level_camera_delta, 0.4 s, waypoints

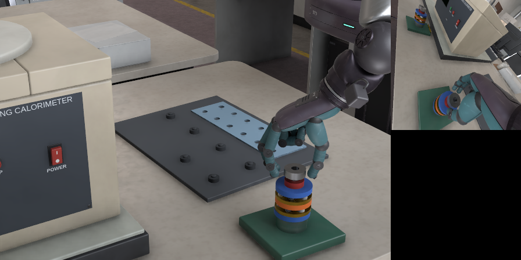R 155 503 912, 0 100 0, -97 0 25, 44, tips 14 18 124, 24 76 126, 6 77 125, -10 40 63, -21 39 57. Base. Camera 631, 0 43 90, 100 1 0

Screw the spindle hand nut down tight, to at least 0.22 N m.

R501499500500387501488t500507501i500492500m500493500r500501504l500500503 B500500500
